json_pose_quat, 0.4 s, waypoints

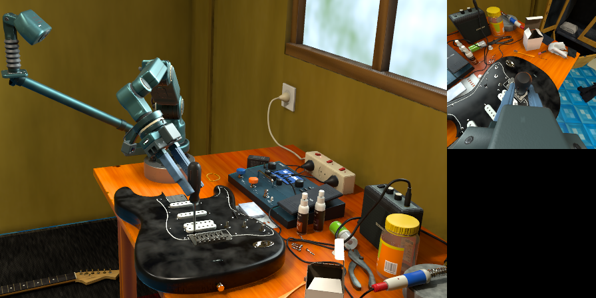R 453 -99 881, 55 41 -72, 59 -81 -1, 26. Camera 1474 -485 1359, -86 38 -34, 40 92 3
{"arm": {"position": [0.453, -0.099, 0.881], "rotation": [0.118, -0.883, -0.288, -0.352], "gripper": 0.026}}

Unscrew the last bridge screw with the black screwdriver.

{"arm": {"position": [0.454, -0.096, 0.886], "rotation": [0.042, -0.925, -0.107, -0.362], "gripper": 0.000}}
